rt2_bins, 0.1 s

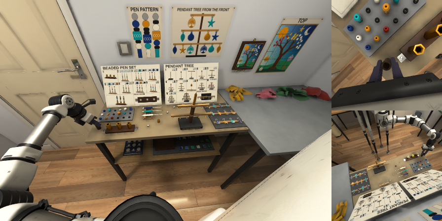R 836 142 42, 21 -26 -94, -78 -63 0, 24. Base. Camera 246 -37 543, 68 -33 -66, -44 -90 0

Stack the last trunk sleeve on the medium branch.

0 128 128 128 128 128 128 255 128 128 128
